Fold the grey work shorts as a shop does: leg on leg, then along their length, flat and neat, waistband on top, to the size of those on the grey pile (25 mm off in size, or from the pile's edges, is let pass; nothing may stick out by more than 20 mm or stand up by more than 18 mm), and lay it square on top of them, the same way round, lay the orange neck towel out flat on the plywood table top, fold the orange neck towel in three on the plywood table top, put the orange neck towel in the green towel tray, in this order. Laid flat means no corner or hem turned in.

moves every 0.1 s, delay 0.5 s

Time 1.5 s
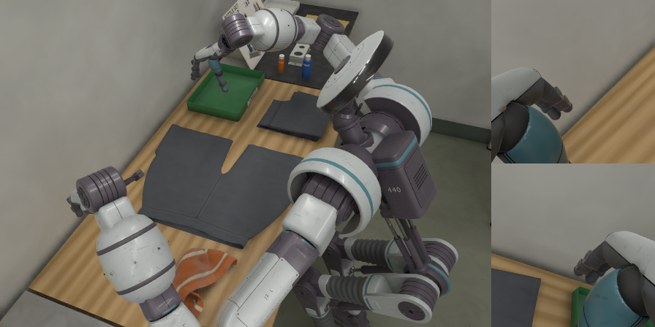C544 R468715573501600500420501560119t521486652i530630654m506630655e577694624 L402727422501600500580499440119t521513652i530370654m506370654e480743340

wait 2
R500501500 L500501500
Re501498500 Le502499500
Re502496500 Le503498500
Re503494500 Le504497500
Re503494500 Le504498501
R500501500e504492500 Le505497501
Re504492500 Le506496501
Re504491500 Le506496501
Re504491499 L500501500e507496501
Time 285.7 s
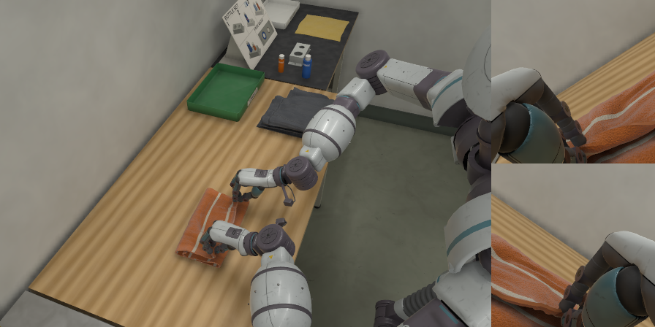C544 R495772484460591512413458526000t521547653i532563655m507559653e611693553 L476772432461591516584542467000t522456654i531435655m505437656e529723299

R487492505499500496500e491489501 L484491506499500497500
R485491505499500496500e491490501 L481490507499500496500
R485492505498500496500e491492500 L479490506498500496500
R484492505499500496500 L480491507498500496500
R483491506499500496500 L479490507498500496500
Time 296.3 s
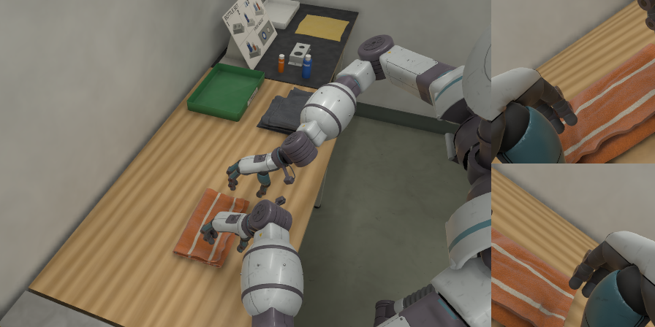C544 R502759481483598505405482527068t521514653i530602654m505602655e610681556 L486767434489599504592512463068t521486653i530398654m506398654e521717305

R493520499500498499500 L492508499501502501500
R493519499 L492509500
R493519501499498499500 L493511500500502501500
R495517500 L496511500
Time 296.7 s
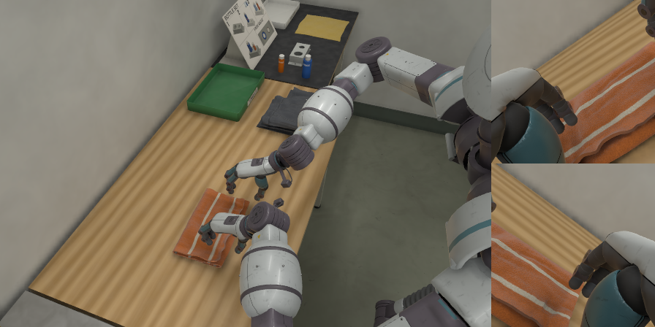C544 R499764480484599504405483526068t521514653i530602654m505602655e608682555 L483769434488599505591513461068t521486653i530398654m506398654e522717304

R497516501500499500500e496504498 L497511500
R499514500 L498511500e501502500
R499512501 L499511501501501500500e501501500
R499510500 L499509501
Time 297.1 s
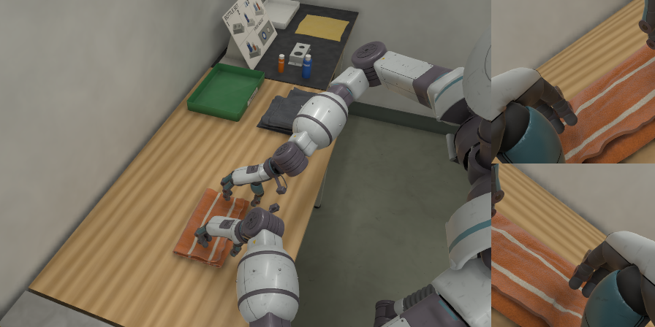C544 R497772480485599504404485523068t521514653i530602654m505602655e605686553 L480773433487599506590514459068t521486653i530398654m506398654e523717303

R499510500 L500511500500500500500
R499507500 L500509500
R499504500 L500507500
R500503500
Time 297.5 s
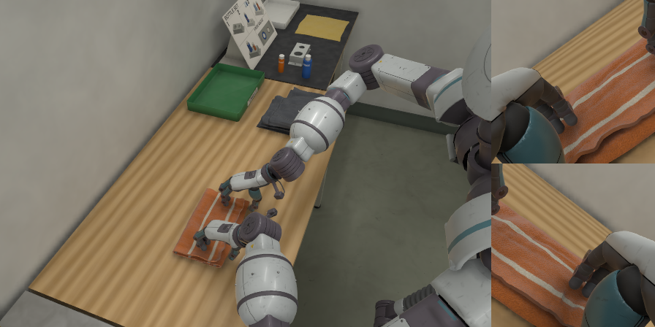C544 R496778480486599504404485522068t521514653i530602654m505602655e604687552 L479777433487599506590514459068t521486653i530398654m506398654e523718304

hold
hold
hold
R499503501500500501500t500505500i500496500m500496500 L498501501500500501500t500496500i500504500m500503500
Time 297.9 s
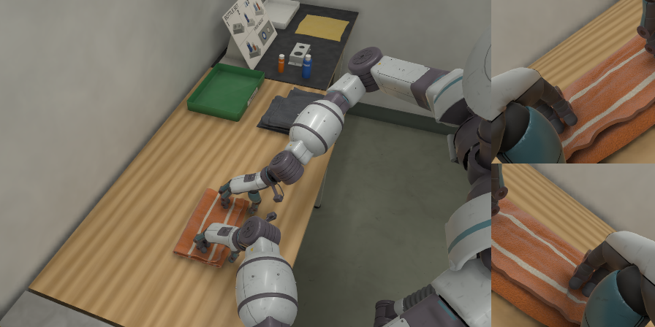C544 R495781480486599503404485522069t521513653i530602654m505602655e603689551 L479781434487599506590515458068t521486653i530398654m506398654e524720304

R498503501500500502500t500506500i500495500m500495500 L497501501501500502500t500495500i500505500m500505500
R497503501501500503500i500495500m500495500 L496501502501500503500i500505500m500505500
R496503502501500503500t500506500i500495500m500495500 L495502501501500503500t500496500i500505500m500505500
R496503502501500503500i500495500m500495500 L495502501501500502500t500496500i500505500m500505500
R496503502501500504500i500495500m500495500 L495502501501500502500t500496500i500505500m500505500
R496503502t500505500i500495500m500495500 L495502502501500503500t500496500i500504500m500505500
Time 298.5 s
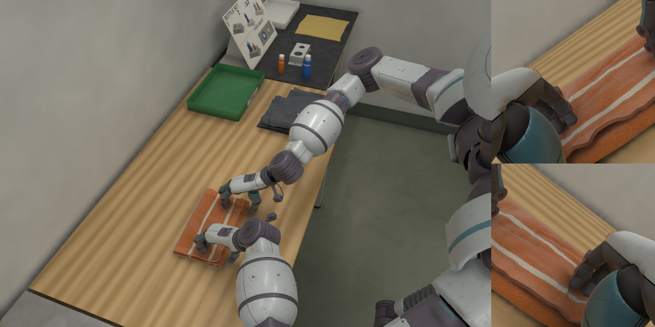C544 R495781480486599503404486522067t521514653i530601654m505601655e603689551 L479781434487599506590515458067t521486653i530398654m506398654e524720304

R496504502501500503500i500495500m500495500 L496502502501500503500t500495500i500504500m500505500
R495504502501500503500i500495500m500495500 L496502501502500503500t500495500i500504500m500505500
R496504502501500504500t501505500i500495500m500495500 L496503501502500503500t500495500i500504500m500505500
R495504503501500504500i500495500m500495500 L495503501501499503500t500495500i500504500m500505500
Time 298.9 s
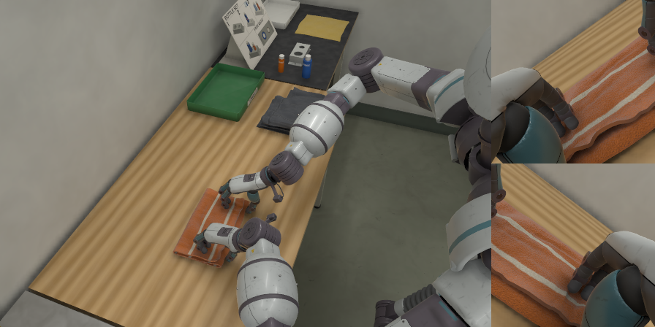C544 R494781481483598504404482522056t521518653i530594654m506594655e604690551 L478781434484598508589518458055t522482653i530406654m506406654e525720304

R496504503501500504500t501505500i500495500m500495500 L495503501501499503500t500495500i500504500m500505500
R495504503t500505500i500495500m500494500 L495503502t500494500i500504500m500505500
R495504502501501503500t500505501i500495500m500494500 L495503501501500502500t500494500i500504500m500505500
R495504502501501503500i500495500m500494500 L495503501501500503500t500494500i500504500m500505500e499500500
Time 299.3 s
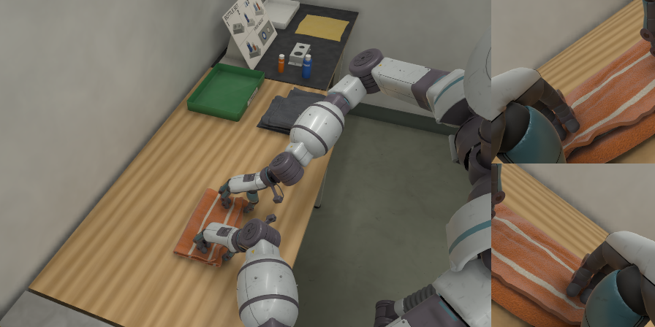C544 R493780481480598504405480522048t521520653i530588654m506589655e604691551 L476780435481598509588521458047t522478653i530411654m506411654e525721304

R496504502501500504500t500505500i500495500m500494500 L496502501501500503500t499495500i500504500m500505500
R496505503t500507500i500495500m500494500 L496502502501500503500t499495500i500504500m500505500
R496505503501500503500t500507500i500495500m500494500 L496502502501500502500t499495500i500504500m500505500
R496504502t500506500i500495500m500494499 L497502501501500502500t500494500i500504500m500505500
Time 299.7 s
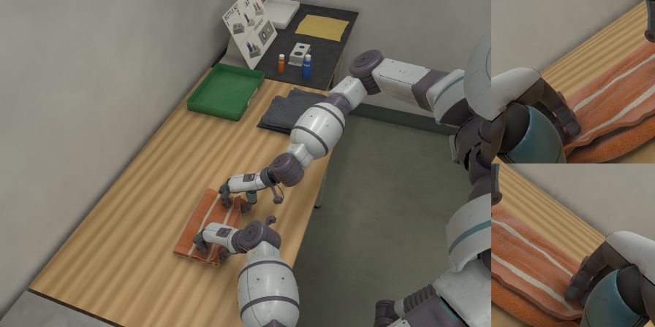C544 R491780482477597505405476522036t522525653i530581655m506581655e604692551 L475780435478597510588524459034t522472654i530416654m506418655e526722304

Rt500506500i500495500m500493499 Lt500494500i500504500m500505500
R499504501501500501500t500506500i500494500m500494499 Lt500494499i500504500m500506499
Rt499506500i500494500m500494500 Lt500494499i500505500m500506499
R500503501t499507499i500493499m500494499 Lt500493499i500505500m500506499
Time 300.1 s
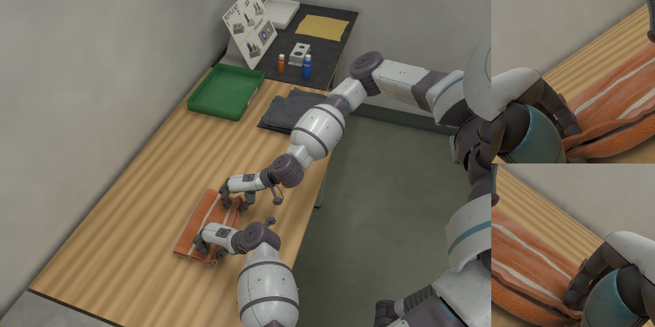C544 R490780482474596505406473522026t522529653i530576655m506575655e605693551 L474781436475596512587528459024t521467654i530421654m506424655e526722304

Rt499508499i500492499m500493499 Lt499499500i500506500m500506500
Rt499504499i500495499m501497498 Li500506499m500501499
Rt500513497i500491497m501494497 L499501500i500507499
Rt501523493i499485494m501490495 Li500507499
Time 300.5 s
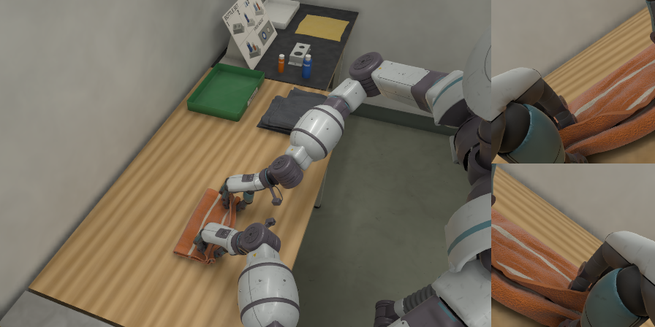C544 R489781482472596506407471521014t522535654i530570655m505569655e605693550 L473781436473596512587529460014t522461654i530425655m506429655e526723304

Rt502529491i499484493m501488495
Lt500489497i499506497m500504498
Lt501479494i499511495m500507497
Rt501528491 Lt502472491i499516493m501510496
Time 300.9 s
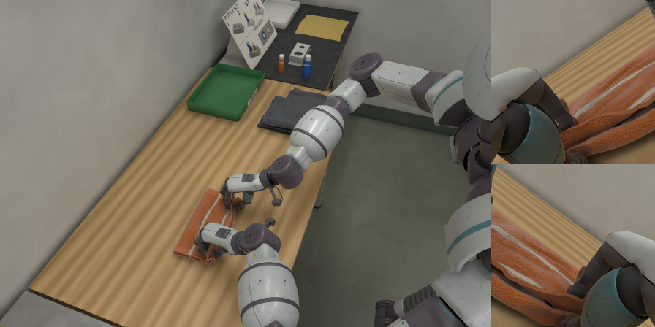C544 R489781482472596506407471521008t522537654i530564655m506567656e605694550 L473781436473596513587530460011t522462654i530430655m506431655e526723304

R500502501t501527491m500490495 L499500500t502473491
R499498501t501527491 L498496501
R497492502i498482492e498493502 L496491501
R495487503t501527491e497490503 L494486502
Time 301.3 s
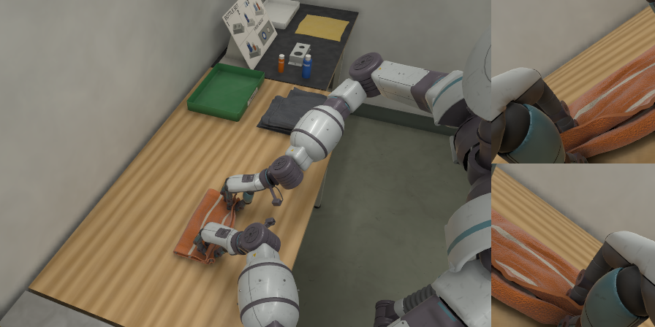C544 R489781482471596507407471521004t523539654i531563655m506564655e605694550 L473781436473596513587530460009t522461654i530433655m506431655e526723304

R493484504m502490495 L493484502
R493483503 L493483503m500509496
R493482502 L494482503
R495484502 L495484503
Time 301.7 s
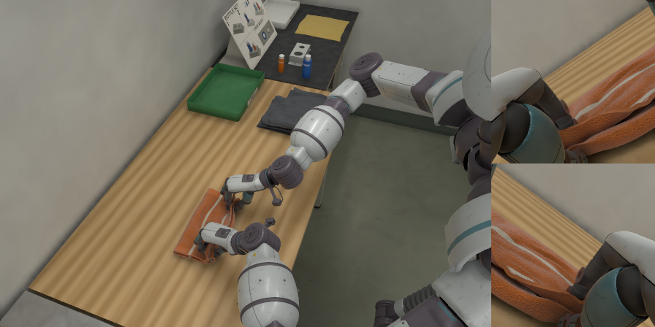C544 R489780482472596507407471521003t523540654i531564655m505564655e605693550 L473780436473596512587529460006t522459654i530433655m507432655e526722304

R496488502 L496488502e494492501
R497492501 L497493501
hold
hold
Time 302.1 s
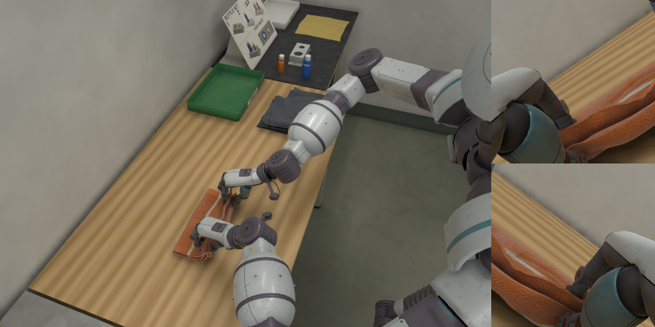C544 R486773484472596507407471521002t524541654i533564655m506563655e604689552 L470773437473596512587529460005t522458653i530433655m506432655e523719304

hold
hold
R496495502 L496495501
R492490503 L492490502
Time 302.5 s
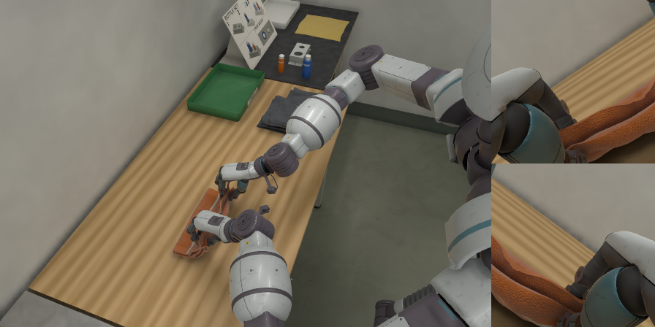C544 R484769484472596507407471521002t524541654i533564655m506563655e604687552 L468768438473596513587530460005t522458653i530433655m506432655e521717305

R487484504 L487484504
R485482504e492489500 L485482505
R482478506e491487500 L482478506
R480476507e491487500 L480475506
R479475507e490489500 L479475507
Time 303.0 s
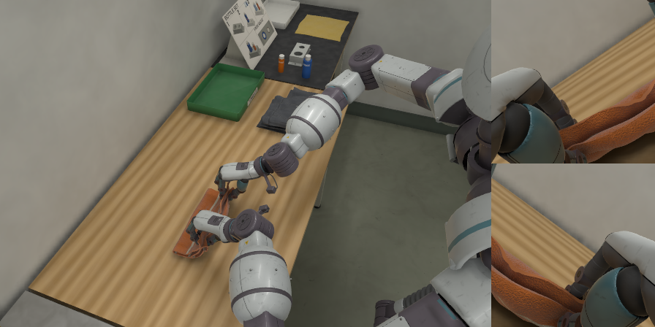C544 R483767485472596507407471521002t524541654i533564655m506563655e603687552 L467767438473596512587530460005t522458653i530433655m506432655e521716305

R478472507500500501500e490489500 L477472507500500501500
R477471507500500502500e491489500 L477472507
R477471508501500502500e491489499 L478472507501500502500
R478472508501500502500e491489499 L478472508
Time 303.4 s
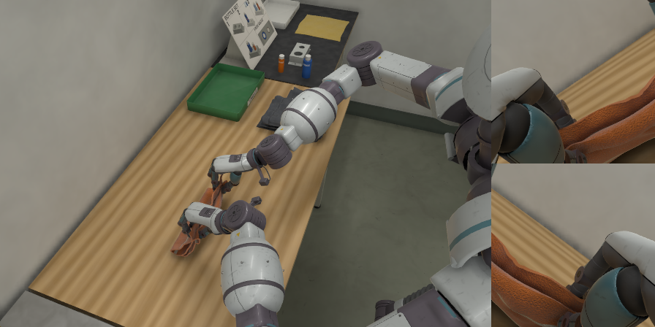C544 R477759487472596507407471521002t524541654i533564655m506563655e600682552 L460759440473596512587529460005t522458653i530433655m506432655e517711308

R480475507501500502500e492490499 L480475507501500502500
R482478506500500502500 L481477506501500502500
R484480505500500502500 L483480505501500502500
R486483505500500502500 L486483505
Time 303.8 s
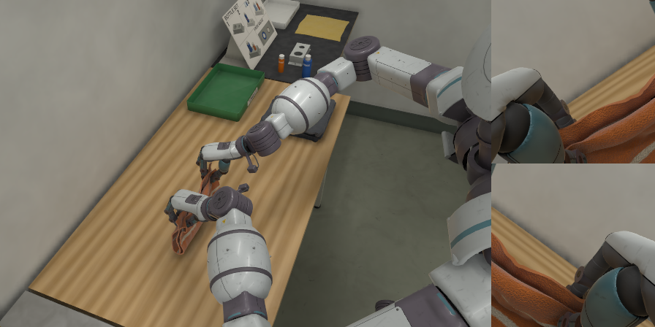C544 R469750489471595507407470521002t524541654i533564655m506563655e597679552 L452749442473595512587530460005t522458653i530433655m506432655e513707311

R489487504 L490487504501500501500
R494492502 L495492503
L498497501
L499499500500500501500
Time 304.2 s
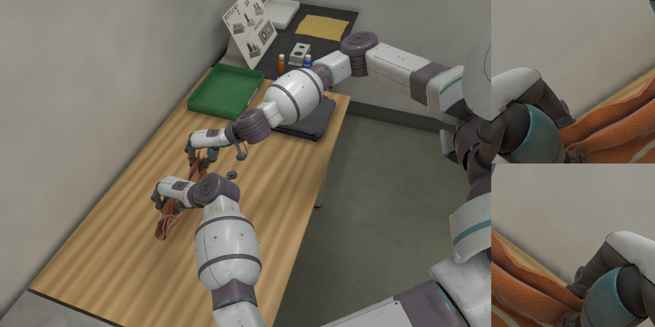C544 R460739492468595507408467521002t524541654i533564655m506563655e593675552 L444739445471595513586532460005t522458653i530433655m506432655e510702314

L500500499
hold
hold
hold
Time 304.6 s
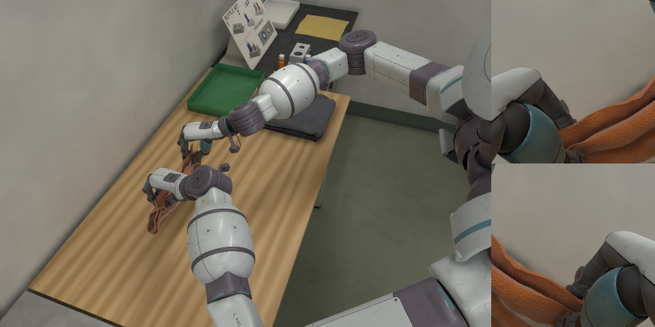C544 R456734494467594507408466521002t524541654i533564655m506564655e591673551 L439733447470594514585534460005t522458653i530433655m506432655e508699316

hold
hold
hold
hold
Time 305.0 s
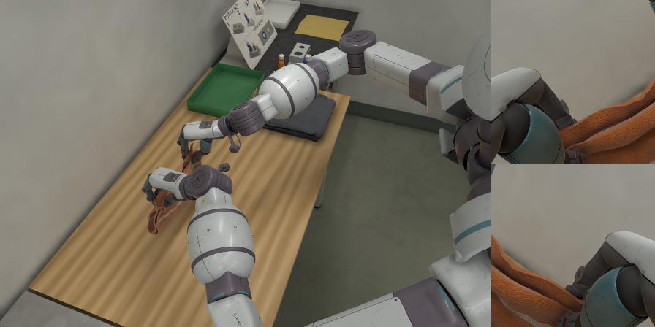C544 R456734494467594507408466521002t524541654i533564655m506564655e591673551 L439733447469594514585534460005t522458653i530433655m506432655e508699316

hold
hold
hold
hold
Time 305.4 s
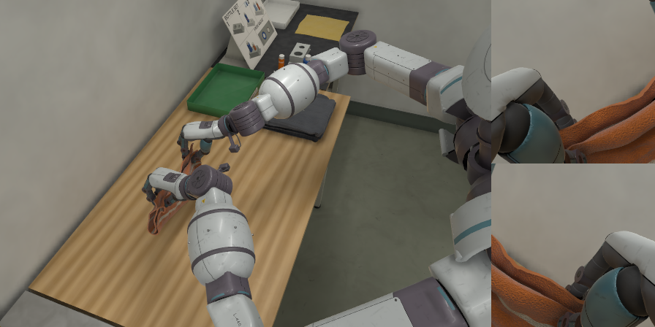C544 R456734494467594507408466521002t524541654i533564655m506564655e591673551 L439733447469594514585534460005t522458653i530433655m506432655e508699316

hold
hold
hold
hold
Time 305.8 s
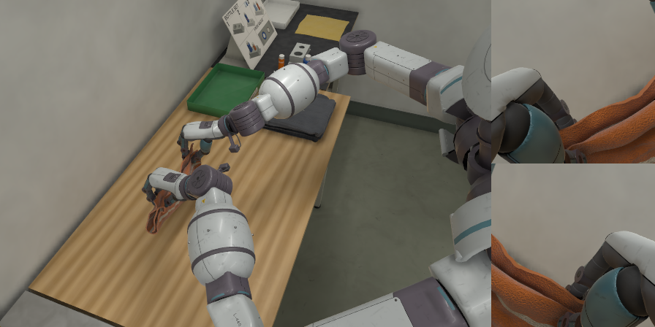C544 R456734494467594507408466521002t524541654i533564655m506564655e591673551 L439733447469594514585534460005t522458653i530433655m506432655e508699316

hold
B500498500
B500495500
B500493500
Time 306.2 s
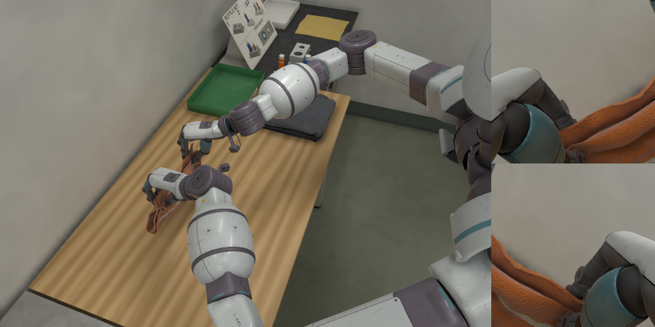C544 R456734494467594507408466521002t524541654i533564655m506564655e591673551 L439733447469594514585534460005t522458653i530433655m506432655e508699316

B500491499
B499489499
B499486499
B499484500
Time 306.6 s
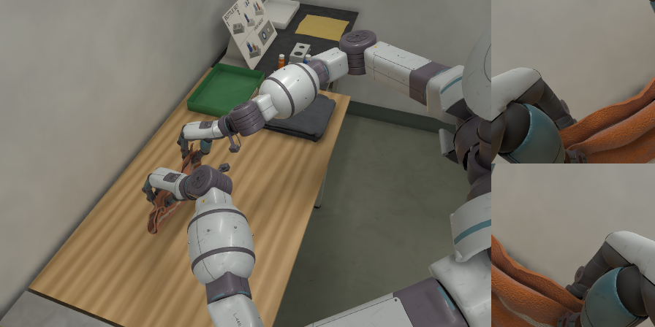C544 R456734494467594507408466521002t524541654i533564655m506564655e591673552 L439733447469594515585534460005t522458653i530433655m506432655e508699317

B500482499
B500481499
B499479499
B499477499
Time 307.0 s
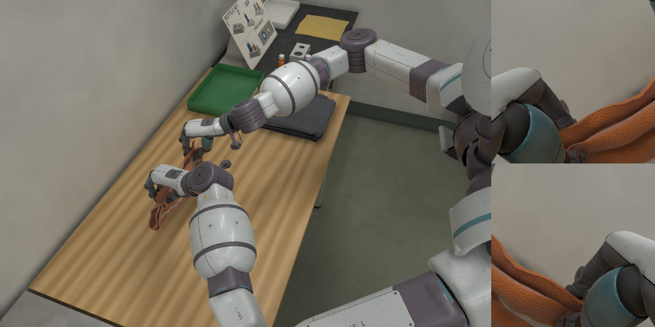C544 R457734498467594507408466521002t524541654i533564655m506564655e593673555 L440733451469594515585534460005t522458653i530433655m506432655e509699320

B499474499
B499472498
B499471498
B499470498
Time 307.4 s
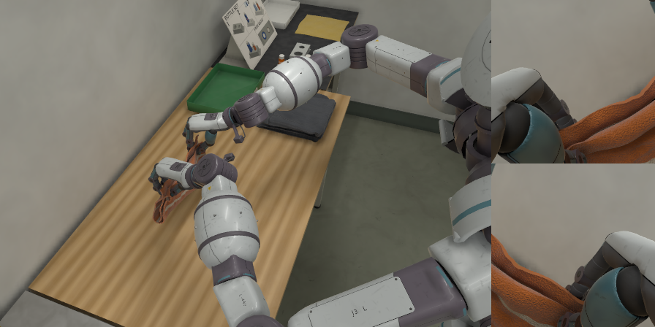C544 R459734506467594508408466521002t524541654i533564655m506564655e596673564 L443733459469594515585534460005t522458653i530433655m506432655e511699329

B499468499
B499466499
B499465498
B499464498
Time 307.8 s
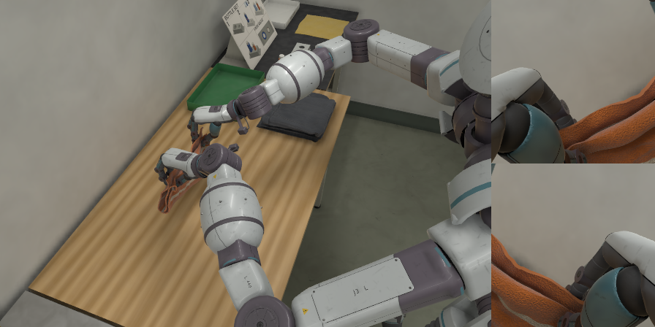C544 R462733515467594508409466522002t524541654i533564655m506564655e598673572 L445733468469594515585534460005t522458653i530433655m506432655e513699337

B499463498
B498461498
B498460498
B499460498
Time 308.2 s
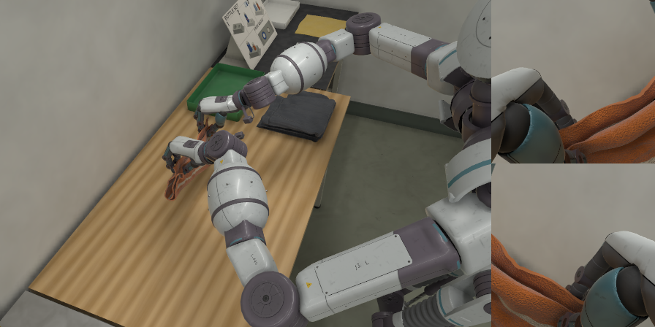C544 R466734528467594508409466522002t524541654i533564655m506564655e603673585 L449733482469594515585534459005t522458653i530433655m506432655e517699350

B499459498
B499458498
B498458498
B498458498
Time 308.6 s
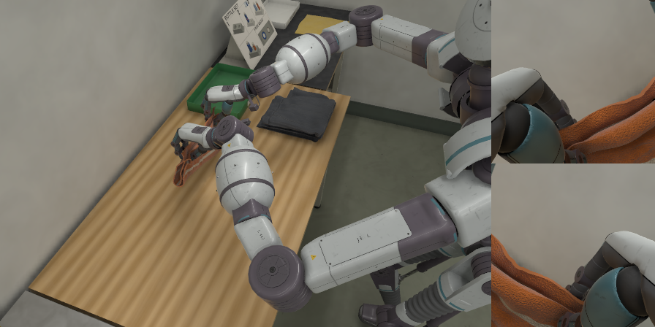C544 R471734544467594508409466523002t524541654i533564655m506564655e608673599 L454733498469594515584534459005t522458653i530433655m506432655e520699366

B498457498
B499456498
B499456498
B499457497
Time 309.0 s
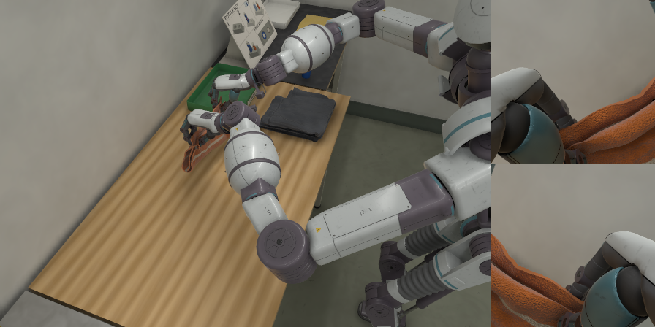C544 R477734563467594508409466523002t524541654i533564655m506564655e615673620 L460733517469594515584534458005t522458653i530433655m506432655e526699387

B498457498
B498458498
B498458498
B499458497
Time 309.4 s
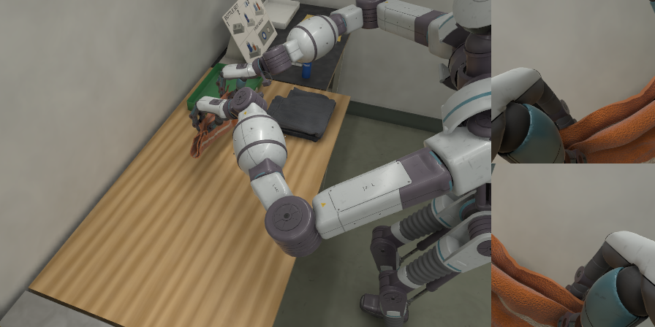C544 R483733579467594508409466524002t524541654i533564655m506564655e620673633 L465733533469594515584535458005t522458653i530433655m506432655e530699400

B499459498
B499460498
B498460498
B498461498
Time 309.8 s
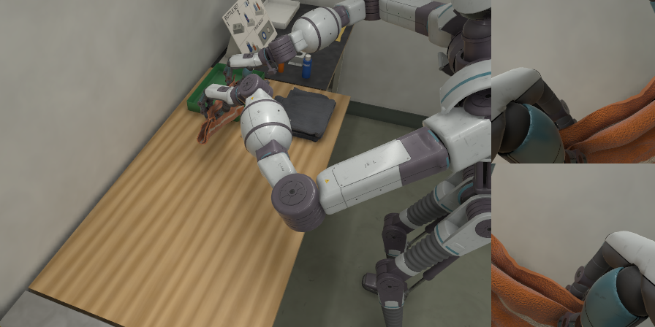C544 R489734599467594508409466524002t524541654i533564655m506564655e628673654 L471733553469594515584534457005t522458653i530433655m506432655e536699422

B499463498
B499464498
B499465498
B499466499
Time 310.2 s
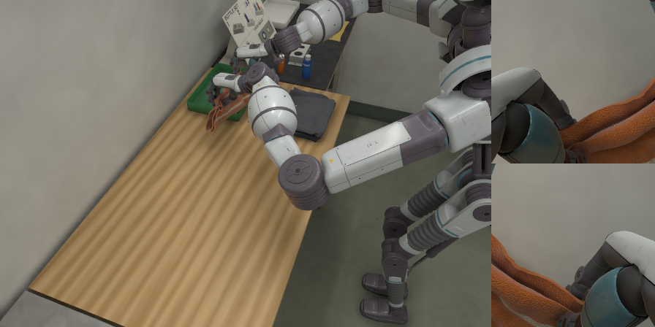C544 R494734615467594509409466525002t524541654i533564655m506564655e632673666 L476733569469594516583534457005t522458653i530433655m506432655e539699435

B499468499
B499469498
B499471498
B499473499
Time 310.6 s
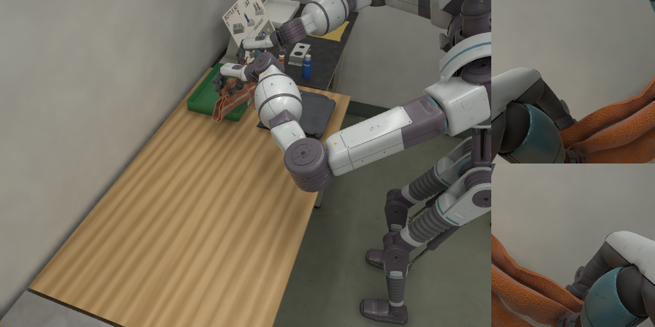C544 R501734632467594509410466525002t524541654i533564655m506564655e639673685 L482733586469594516583534456005t522458653i530433655m506432655e545699454

B499475499
B499476499
B499478499
B499480499
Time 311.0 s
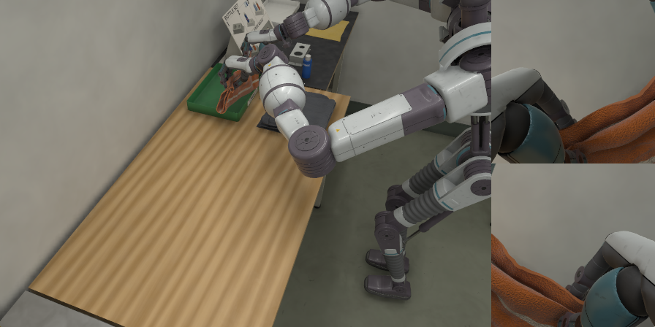C544 R504734644467594509410466526002t524541654i533564655m506564655e643673694 L486733598470594516583534456005t522458653i530433655m506432655e548699464

B500482499
B500484499
B500487499
B499489499
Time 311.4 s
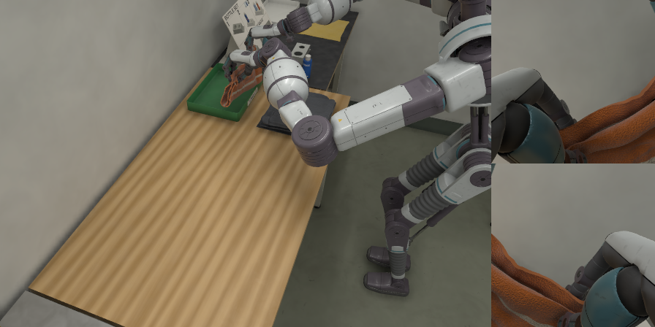C544 R508734655467594509410466526002t524541654i533564655m506564655e647673704 L489733609470594516583534456005t522458653i530433655m506432655e551699474

B499491500
B500493500
B500495500
hold
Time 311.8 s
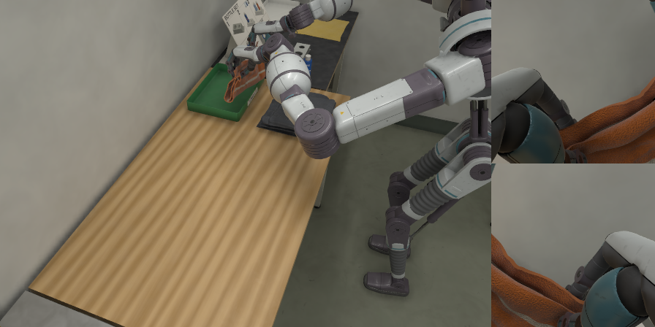C544 R511734663467594509410466526002t524541654i533564655m506564655e650673713 L492733617470594516583534456005t522458653i530433655m506432655e553699483

hold
hold
hold
hold
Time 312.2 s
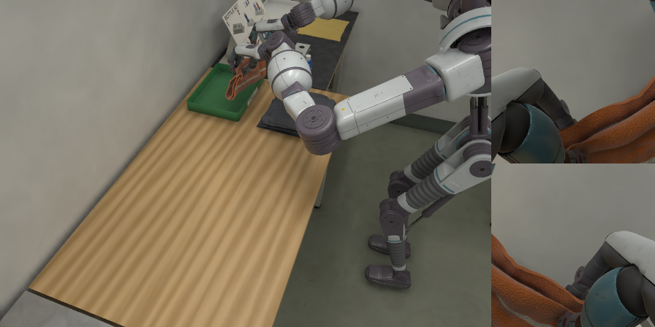C544 R513733666467594509410466526002t524541654i533564655m506564655e651673715 L493733620470594516583534455005t522458653i530433655m506432655e554699486

hold
hold
hold
hold
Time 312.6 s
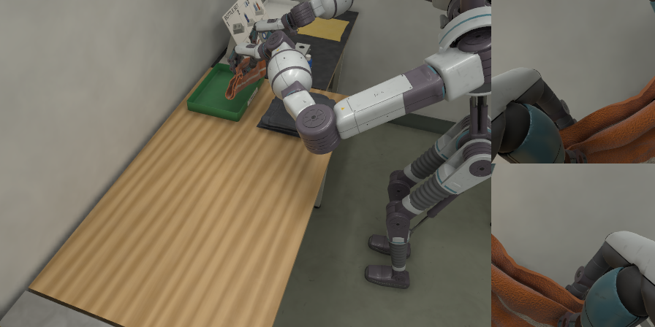C544 R513734667467594509410466526002t524541654i533564655m506564655e652673716 L493733621470594516583534455005t522458653i530433655m506432655e554699486

hold
hold
hold
hold
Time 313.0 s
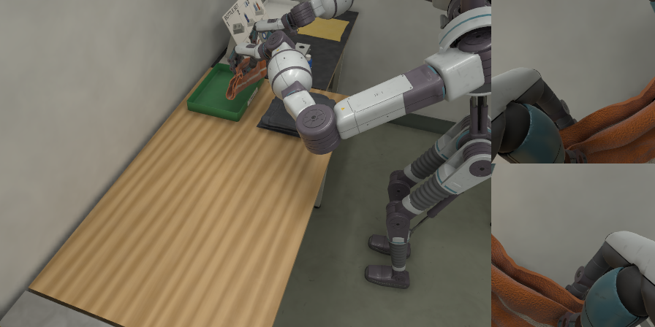C544 R513734667467594509410466526002t524541654i533564655m506564655e652673716 L493733621470594516583534455005t522458653i530433655m506432655e554699486

hold
hold
hold
hold
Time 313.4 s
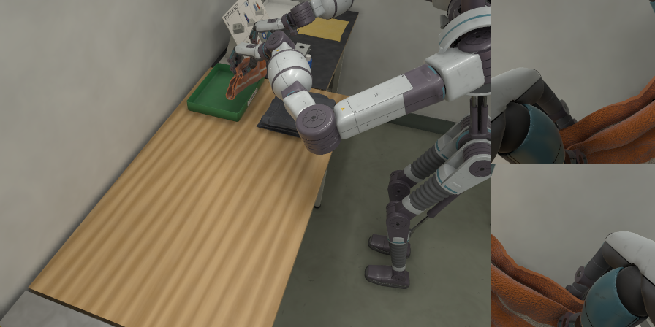C544 R513734667467594509410466526002t524541654i533564655m506564655e652673716 L493733621470594516583534455005t522458653i530433655m506432655e554699486

R499500500 L499500500
R494500502 L494501502
R488500505 L488501505
R483501507 L484502506500499500500
R481502508500499501500 L483502507
R480502507 L483503507
R480502508501499501500 L482502508e497497511
R479503508e486498494 L480503508501499501500e497496512
